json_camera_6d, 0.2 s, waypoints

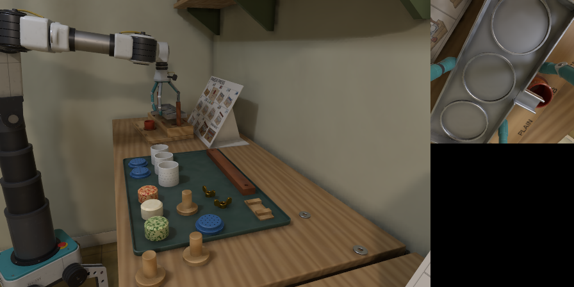R -261 -168 1485, -1 95 32, -89 13 -43, 120, tips 0 -77 199, 53 31 200, -51 31 200. Base. Camera 426, 1 -95 -32
{"arm": {"position": [-0.261, -0.168, 1.485], "rotation": [0.446, 0.288, -0.847, -0.895, 0.134, -0.426], "gripper": 0.120, "thumb": [0.000, -0.077, 0.199], "index": [0.053, 0.031, 0.200], "middle": [-0.051, 0.031, 0.200]}, "base": [0.000, 0.000, 0.000]}

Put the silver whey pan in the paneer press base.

{"arm": {"position": [-0.261, -0.155, 1.488], "rotation": [0.446, 0.290, -0.847, -0.895, 0.140, -0.423], "gripper": 0.105, "thumb": [0.000, -0.066, 0.201], "index": [0.053, 0.025, 0.200], "middle": [-0.048, 0.021, 0.200]}, "base": [0.000, 0.000, 0.000]}
